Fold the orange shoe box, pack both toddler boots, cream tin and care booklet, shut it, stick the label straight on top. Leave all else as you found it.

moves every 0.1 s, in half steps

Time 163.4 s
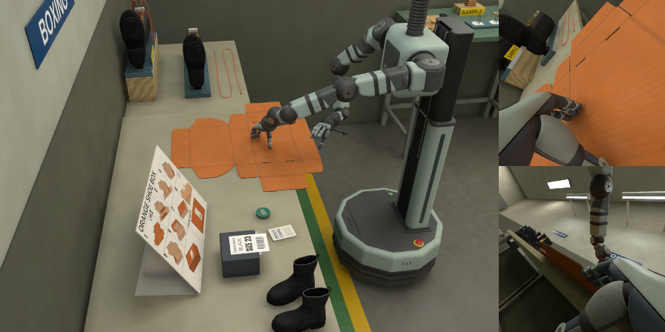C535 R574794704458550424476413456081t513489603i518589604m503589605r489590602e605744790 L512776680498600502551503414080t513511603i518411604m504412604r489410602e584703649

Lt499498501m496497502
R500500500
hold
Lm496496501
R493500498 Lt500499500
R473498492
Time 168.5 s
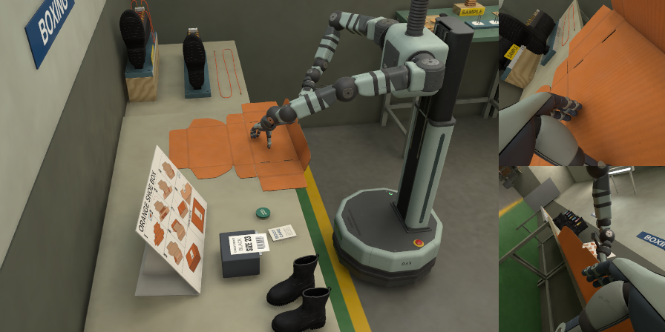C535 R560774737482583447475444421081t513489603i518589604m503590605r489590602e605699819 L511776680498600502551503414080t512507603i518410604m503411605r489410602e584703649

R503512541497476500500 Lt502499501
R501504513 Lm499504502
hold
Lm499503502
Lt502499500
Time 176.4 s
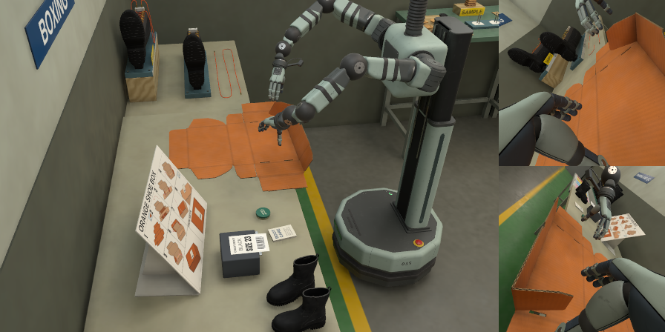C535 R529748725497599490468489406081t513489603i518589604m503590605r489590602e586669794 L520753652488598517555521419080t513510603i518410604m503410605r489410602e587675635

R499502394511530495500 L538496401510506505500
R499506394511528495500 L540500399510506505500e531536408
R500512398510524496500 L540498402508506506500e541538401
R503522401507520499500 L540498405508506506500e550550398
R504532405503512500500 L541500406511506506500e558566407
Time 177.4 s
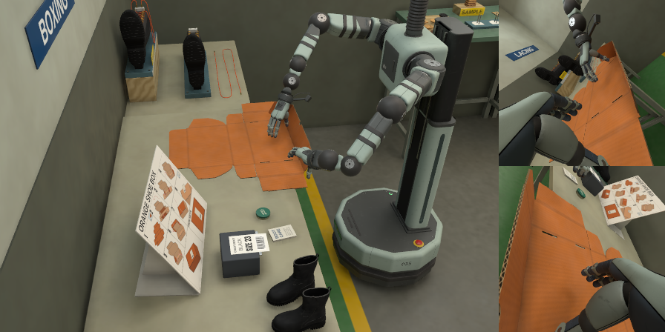C535 R530766681501600500443501418081t513489603i518589604m503590605r489590602e573680755 L545757608479590538543543421080t513510603i518410604m503410605r489410602e612692593

R501554504e496542487 L597542513514506506500e543506467
R500538503e498532489 L597544513513506507500e543514470
R501530501e499528490 L594544515513504507500e549518473
R501524501e499524493 L587546525513504505500e539524480
R504518504 L566546550510504505500e511524495
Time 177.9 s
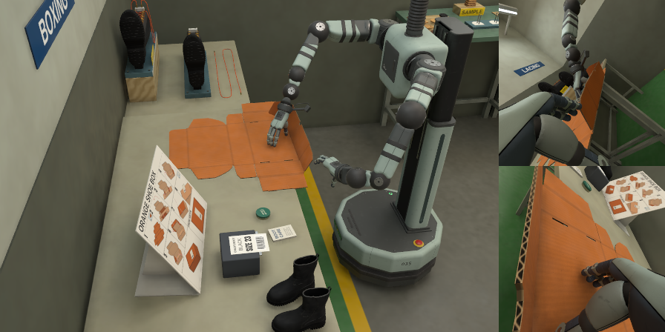C535 R529776681499600499443499418081t513489603i518589604m503589605r489590602e572687754 L569768612476584549537555425080t513510603i518410604m503410605r489410602e624694585

L538546572506504503500
R503516506503500497500 L507540587504502502500
L489532582
R504514504m500501501 L490516551
hold
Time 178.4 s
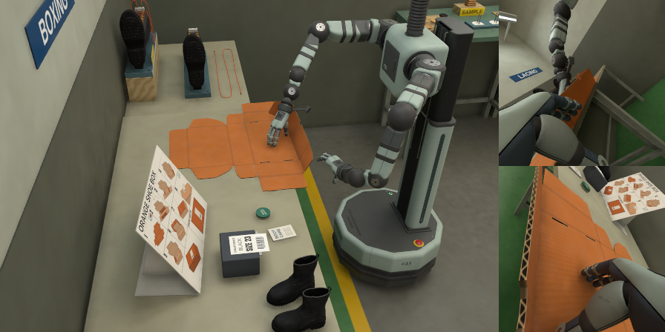C535 R529776681498600498443497418081t513489603i518589604m504589604r489590602e572688754 L572777630475582552535558426080t513510603i518410604m503410605r489410602e618697590

Rm500502502
hold
Rt500502501
Rm500503501
L496498501
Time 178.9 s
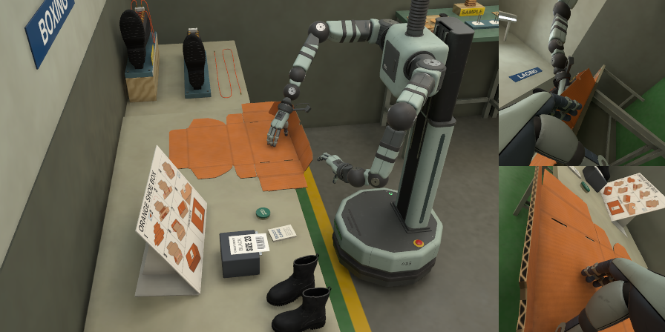C535 R529776681498600498443497418081t513489603i518589604m504588606r489590602e572688754 L572777630475582552535558426080t513510603i518410604m503410605r489410602e618697589

L494498503
Rm499504500
hold
hold
R504518504m499504500 L489508502510502505500
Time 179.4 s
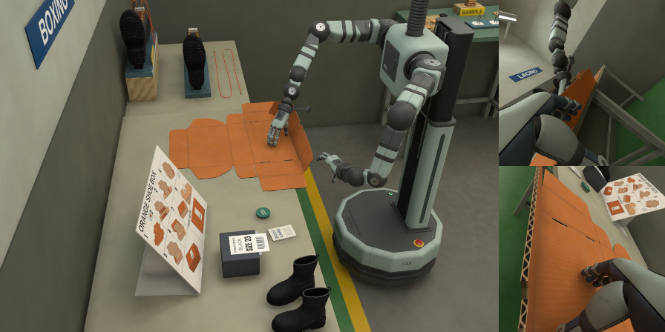C535 R529776681498600498443497418081t513489603i518589604m503589605r489590602e572688754 L571777631475581553534558426080t513510603i518410604m503410605r489410602e617697590

R504520504 L476512501518502508500
Rm499504500 L471502489511500503500e520550498
Rm499505500 L467482482497498500500e510494493
L462470483486496494500
L461470490478496488500
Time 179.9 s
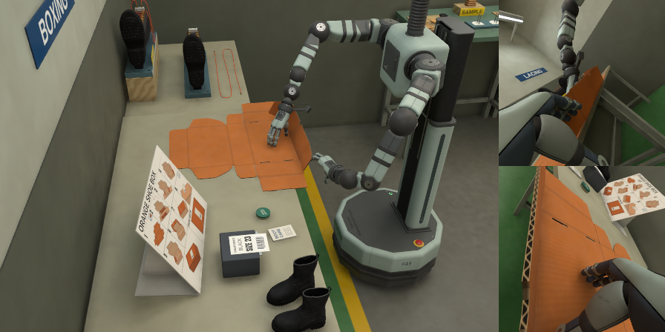C535 R529776681498600498443497418081t512489603i518589604m503589605r489590602e572688754 L563775628475581553535559427080t513510603i518410604m503410605r490410602e619702589

Rt500502501 L459468495474494487500
Rm500506500 L458468496469494485500
Rt501503501 L456468500468494484500
L456468506468492484500
L456472511472492485500
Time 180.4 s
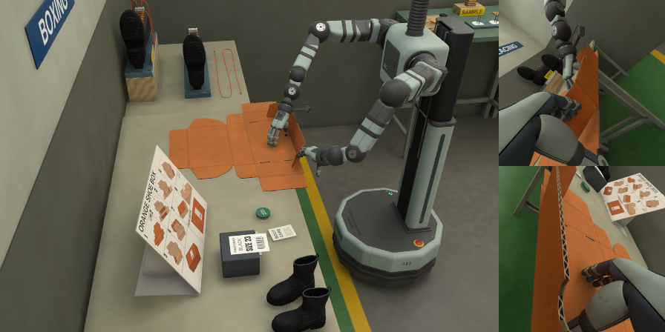C535 R529776681498600498443497418081t513489603i518589604m504589605r489590602e572688754 L553767627485595528546532417080t513510603i518410604m503410605r490411602e611680595

R504520504m499506500 L456476514475492488500r499498499
L457482521479494489500
L458484528482494490500
Rm499507501 L462486536485492490500r500500501
L468488539485494490500r500501501
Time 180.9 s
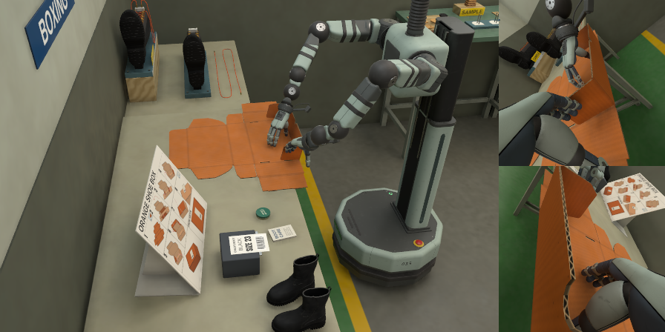C535 R529776681498600498443497418081t513489603i518589604m503589606r489590602e572688754 L543763633493599511553513416080t513510603i518411604m504411606r489409602e603668607

Rm499507500 L478498543490500493500
L486506546496506498500
R503520503506500495500 L494514547500508500500
L502518545500510500500
Rt500503501 L507520540503510500500i501498499
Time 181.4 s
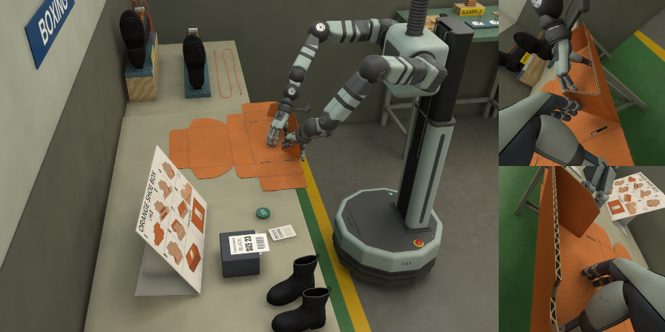C535 R529776681498600498443498418081t513489603i518589604m503595605r489590602e572688753 L541766644496600508548509413080t513510603i517412604m503410605r489410602e598667615

Rm500500501 L513518534504508502500
Rt500504501m500498501 L515518527506506503500
Rm500497501 L516518523503506503500
Rt500504501m500496501 L516520517504506502500i501499500
R505518506t500505501m500495501 L517518515504506502500
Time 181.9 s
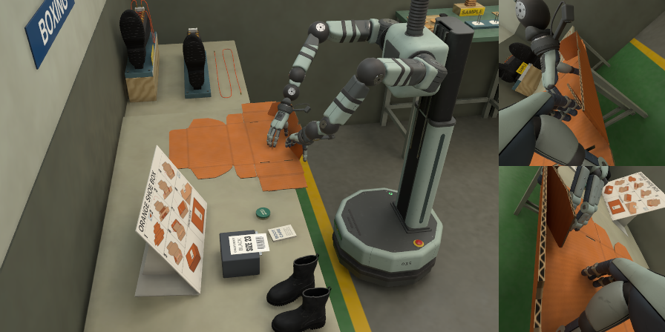C535 R529776681499600498443498418081t513488603i518589604m503595604r489590602e572688753 L545770651494599512543513411080t513510603i518410604m503410605r489410602e596671616

Rt500506502m500493502 L511512509
Rt500507502m500492502
Rt500508502m500491502 Li500501500
Rt500508502m501490502
Rt500509503m501489503
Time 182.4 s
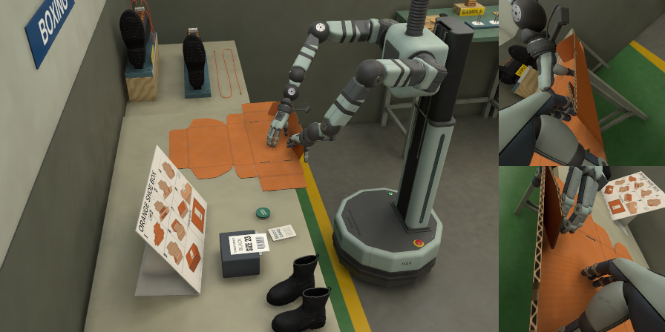C535 R529776681499600499443498418081t513488603i518589604m503595604r489590602e572688753 L546771651494599513542514411080t513510603i518410604m503410605r489410602e596672616

Rt500510503m501488503 Li500501500
Ri499501500m501487503 Li500502500
Rt500510503m501486503 Li500504501
L501500501i500504501
Rm501485503 L501502501i500505502
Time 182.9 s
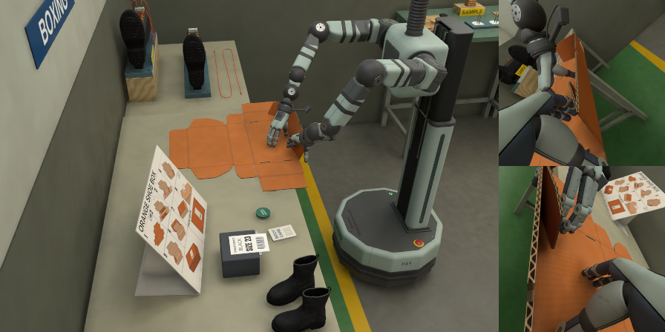C535 R529776681499600498443498418081t513489603i517589604m503594604r489590602e572688753 L546771651494599513543514411080t513511603i518413604m503410605r489410602e596672616

Rt500510503m501484503 Li500506502
Ri501501500m501483503 Li500506502
Rm501483503 L501500501i500506501
Rm501483502
L496486496
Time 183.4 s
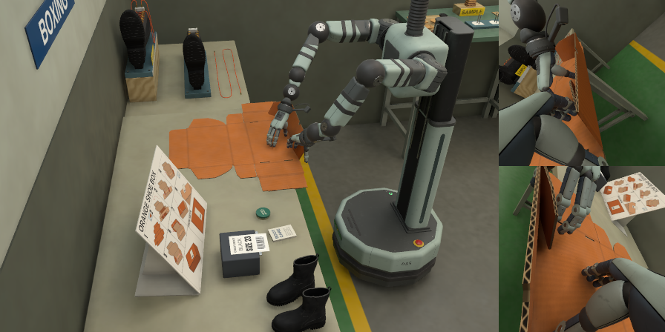C535 R529776681498600498443497418081t513490604i518589604m503590605r489590602e572688753 L546771652494599513542514411080t513511603i517420606m503410605r489410602e595672616

Rm501484502 L486464485496496498500
L482446478494494497500
L486440480496494498500i500501501
Rt500508502 L491438481500496500500i500498500
Rt500507502m501488502 L491436481501496501500i500492499
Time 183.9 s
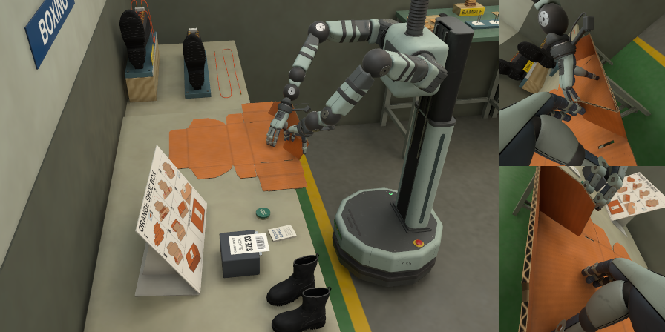C535 R529776681498600498442497418081t513492604i518589604m503586605r489590602e572688753 L543759647494599510546512412080t513511603i517421607m503410605r489410602e599663616

Rm501490502 L492438480504496502500i501491498
Rt499506501m501492502 L491444479507494504500i501492498
Rt499505501 L482456473513492507500
Rm501493502 L470474465519486512500
Rt499504501m501494502 L463490458524484516500i500499500
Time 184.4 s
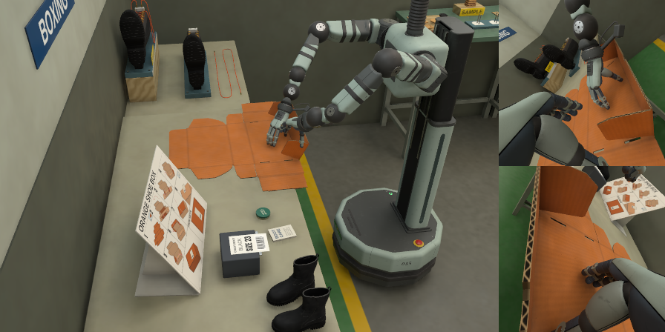C535 R529776681498600498442497418081t513492604i518589604m503586606r489590602e572688753 L537746639486597521552525418080t512511603i518411604m503410605r489410602e606660609

Rt499503501m501495502 L463496458526482519500
Rm501496502 L467496462526484519500
Rm501497501 L470494468528488521500
Rt500503500m501498501 L475494474529492522500
Rt500502500m501499501 L481494480529492522500
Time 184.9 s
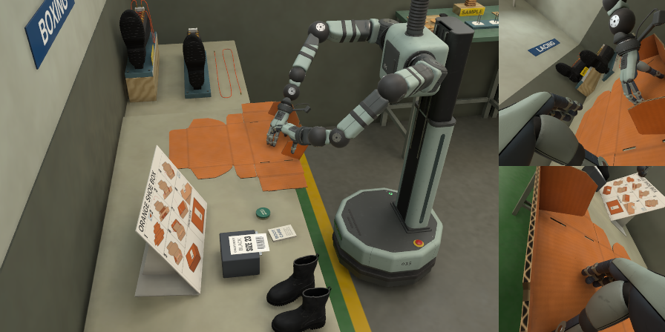C535 R529776681498600498442497418081t513491604i518589604m503585606r489590602e572688754 L528744631466585541554553434080t512511603i518412605m503410605r489410603e609676598

Rm501499501 L485494484528494523500
Rt500502500m501500501 L485492487526496525500
Rm501501501 L489496491521498519500
Rm501502501 L493498496511498509500
hold
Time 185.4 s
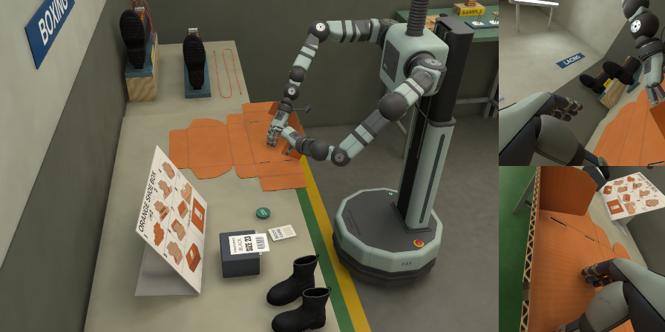C535 R529776681498600498442497418081t513492603i518589604m503586605r489590602e572688754 L525742628453571553546571447080t512511603i518412605m503410605r489410603e611691594

Rm501503501
Rm501504501
Rt500502500
Rm501505501
hold
Rm501505501
R510522505m501506500 B501500500
R514522506 B503500500
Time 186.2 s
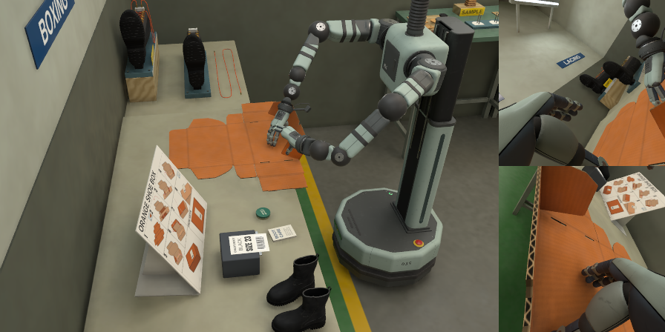C535 R529776681498600498442497418081t513493603i518589604m503588606r489590602e572688754 L525742628453571553546571447080t512511603i518412605m503410605r489410603e610691594

R517522506m501507500 B505501501
R521522508 B507501501
R524522508m501507500 L500500500 B509501501
R528522509t501501500 B511501501
R529522511m501505499 B512502501
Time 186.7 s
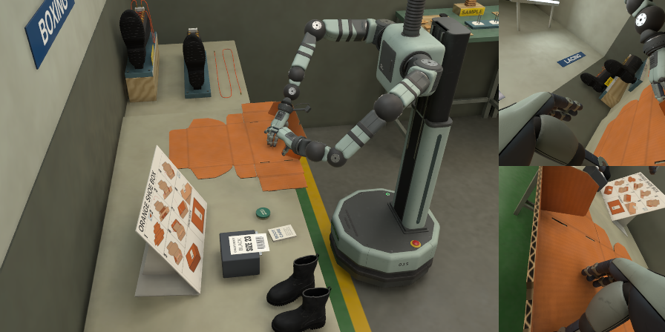C535 R529776681498600498443498418081t512492603i518589604m503592606r489590602e568686755 L522742627453571553547571447080t512511603i518412605m503410605r489410603e607691593

R532520511t502502500m501503499 B513502501
R536520512 B514501501
R538520514503500497500m501500500 B515501501
R538520514t503502501m501499501 B516502501
R539518515m500497501 B516502501
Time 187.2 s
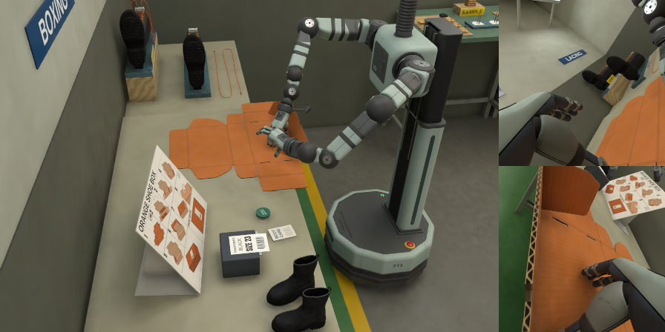C535 R529776681499600500443499418081t512492602i518589604m504594604r489590602e561684755 L514742625453571553547571447080t512511603i518412605m503410605r489410603e600691591

R541518514t503502501 B517502501
R542518515502500496500m500496501e500508514 B517502501
R541518517t504503501m501496502e500510514 B517502501
R539518515m501495502e500510511 B516502501
R539518515m500494502 B516502501
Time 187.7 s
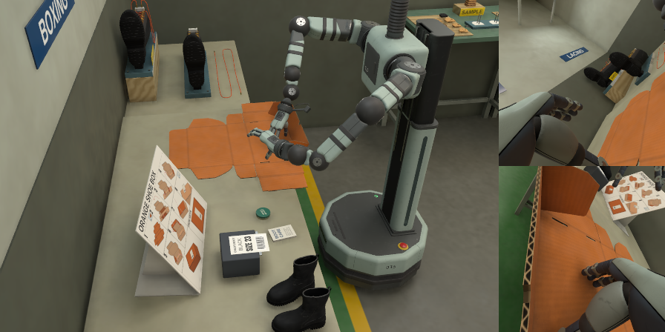C535 R529776681499600499443498418081t512491603i518589604m504593604r489590602e552683757 L505742622453571553547571447080t512511603i518412605m503410605r489410603e592691589

R538518514t505503501m500494502 B515502501
R538518514m500493502 B514501501
R535518514m501493502 B513501501
R532518514503502497500m501492502 B511501501
R528518512 B510502501
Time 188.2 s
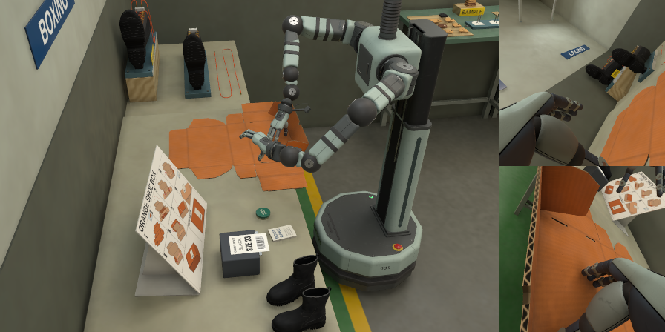C535 R529776681498600499443498418081t512490603i518589604m504593604r489590602e545682757 L499742620453571553547571447080t512511603i518412605m503410605r489410603e586691587

R525518512m500491502 B508501501
R524518511t506503501m500491503 B507501501
R520518509m500490503 B505500500
Rm501490503
hold
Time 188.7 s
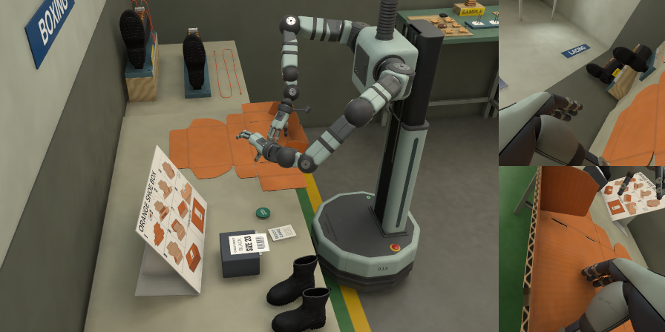C535 R529776681498600499443498418081t512490603i518589604m503592605r489590602e542682757 L496742619453571552547571448080t512511603i518412605m503410605r489410603e583691586

Rt506503500m501489502
hold
Rm500488502
Rt505503501
Rm500487502
hold
Rm501487502
Rm501487502
Rm501486502
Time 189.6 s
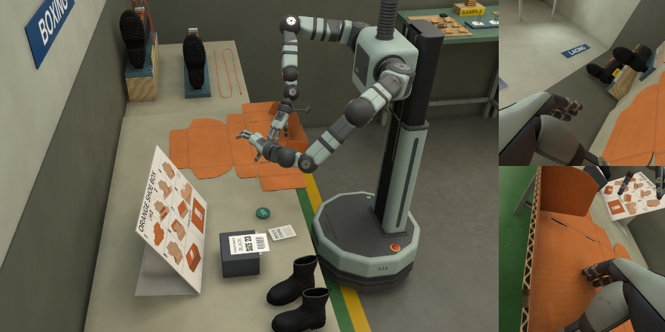C535 R529776681498600499443498418081t514490603i518589604m503591605r489590602e542682757 L496742619453571553547571448080t512511603i518412605m503410605r489410603e583691586

R501500501500500500500
Rt504503500
hold
Rt497498500
Rt495497500m500497500
Rm500498500
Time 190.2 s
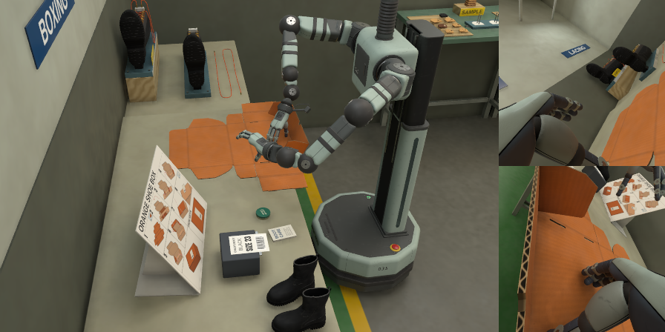C535 R528776680497600498443497418081t515491603i518589604m504582606r489590602e542681757 L496742619453571553547571448080t512511603i518412605m503410605r489410603e583691586

Rm499500500
Rt499499500m500501500
Rm500502500
Rm500503500
Rm500504500
Rm499505500
Rm499506500
R501504504m499506500 L497506503
R503508506501500499500m500505499 L484524504
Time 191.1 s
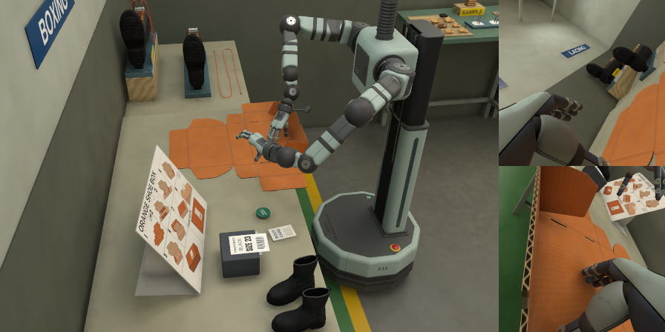C535 R529776680498600498443497418081t513489603i518589604m503588606r489590602e542682757 L496743619453571552547571448080t512511603i518412605m503410605r489410603e582691587

R504512507503500497500 L476542506
R505516509503500494500m500504499 L474550508
R507518510504498499500t500501499 L479552509
R508518509503498509500 L487556510
R508518509501500518500m500503501 L493554510
